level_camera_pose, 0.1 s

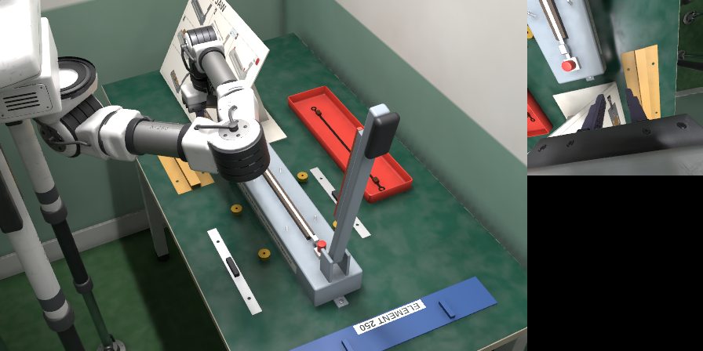R -151 936 1163, 0 100 0, -91 0 -42, 35. Base. Camera 1055, -2 69 73, 100 3 0
R462734541500600500409500458035 B500500500

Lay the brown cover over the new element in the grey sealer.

R450734545499600500409499458035
